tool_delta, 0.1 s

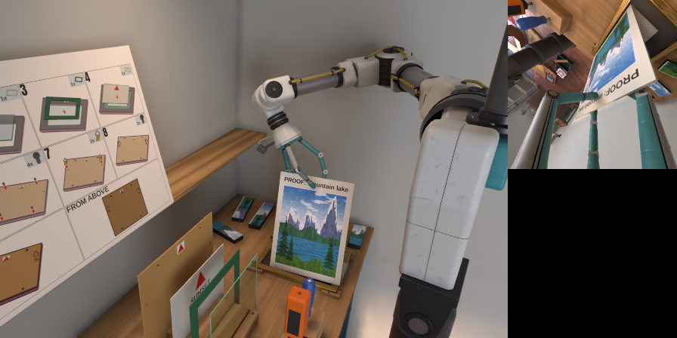R 190 495 997, 50 79 -36, 37 18 91, 30, tips 0 7 190, 23 17 201, -24 17 201. Base. Camera 775, 1 40 91, 100 -3 0

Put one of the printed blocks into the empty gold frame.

R496499495500500500501t500511494i499492499m501493499 B500500500
